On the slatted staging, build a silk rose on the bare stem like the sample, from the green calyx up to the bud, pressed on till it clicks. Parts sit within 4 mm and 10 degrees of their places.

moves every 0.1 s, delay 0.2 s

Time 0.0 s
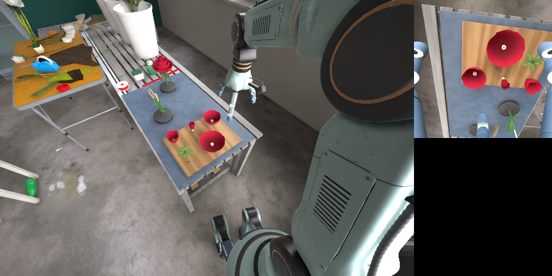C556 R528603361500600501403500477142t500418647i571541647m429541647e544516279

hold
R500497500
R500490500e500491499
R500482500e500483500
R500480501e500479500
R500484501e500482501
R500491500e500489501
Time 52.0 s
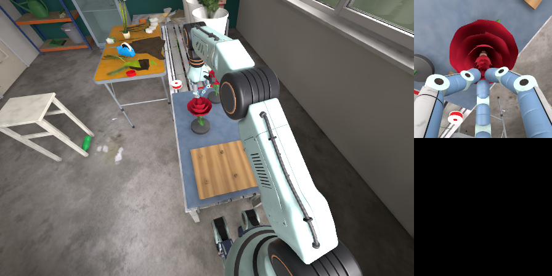C556 R491619397500600500403500475006t500488646i510505646m492505647e523555316

R500507500t500506497i492495496m508495496
R500508500t500499500i501500500m499500500
R500507500t500499501i502501501m497502501
R499507500i502502502
R499507501t500501500i499500500m503499499
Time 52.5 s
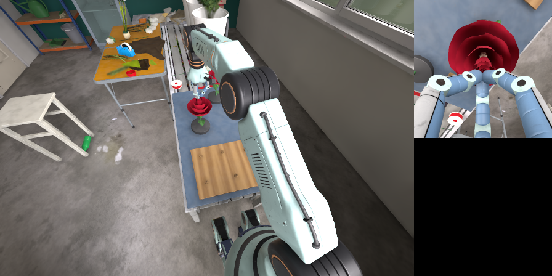C556 R491621397500600500403500475000t500491645i507503645m494503645e523555316

R499504501t500503498i496498498m508496496
R499500501
R499497500m506497497
R499495500t500503499
R500496500t500503499i495498498
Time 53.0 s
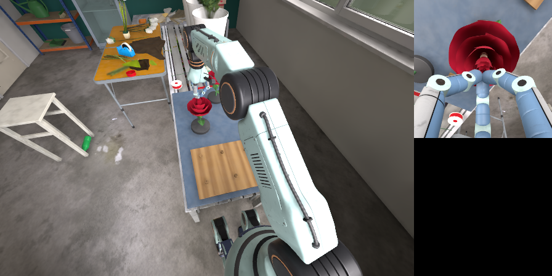C556 R491621397500600500403500475000t500491645i507503645m494503645e523556316

Rt500504498i494497497m506497496
Rt500505498i493497497m507496496
Rt500506497i492496496m509495495
hold
R500499500t500498499i499500498m501500498
R500498500t500485501i512508501m488508501
R500499500t500481501i521513502m479513501
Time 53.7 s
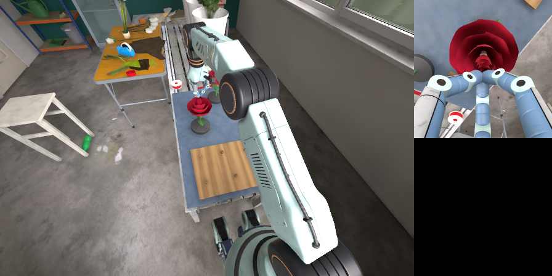C556 R491619397500600500403500475000t500492645i506503645m494503645e523556316

R500502500t500479502i521513503m479513502
R500508500
R500512500i507504500
R500514500
R500512500m499500500
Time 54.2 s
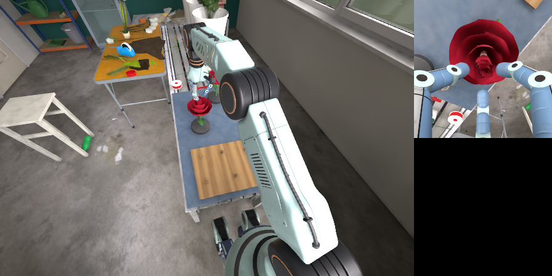C556 R491621397500600500403500475047t500468647i527515647m473516647e523556316

R500507500
R500502500
hold
hold
Rt500506500i495497500m506497500
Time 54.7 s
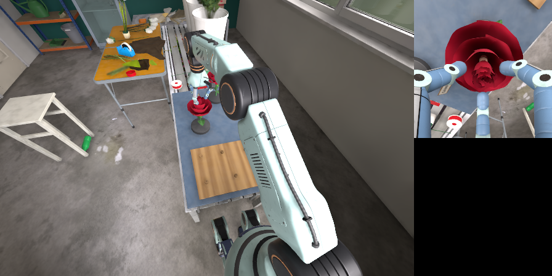C556 R491625397500600500403500475050t500467647i529516646m471516647e523556316

Rt500512500i490494500m511494500
Rt500512500i490494500
Rt500503499i497498499m504498499
Rt500502499i497499499m503498499
Rt500504499i496498499m503498499
hold
